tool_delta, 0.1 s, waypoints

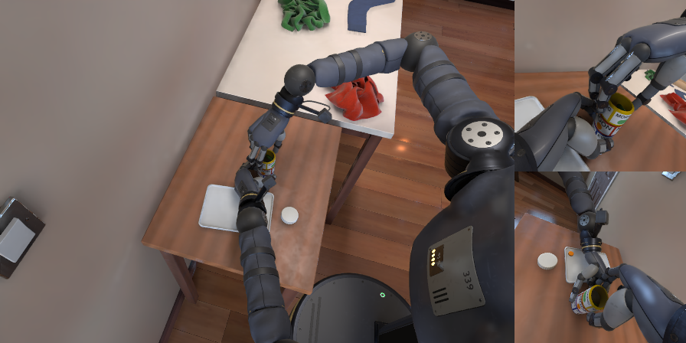R 67 732 521, 0 100 0, -71 0 -71, 54, tips 15 12 125, 24 81 126, 6 81 126, -10 41 65, -21 39 60. L 64 803 520, 56 52 64, 75 0 -66, 39, tips 17 -16 124, 24 -70 125, 6 -70 125, -10 -43 55, -22 -42 51. Base. Camera 1628, 5 84 54, 100 -6 0

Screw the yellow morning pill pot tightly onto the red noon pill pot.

R501500501500500474500t500500500i500500500m500500500r500500500l500500500 L500500500500500499486t502462489i497520494m500517493r500500500l500500500 B500500500
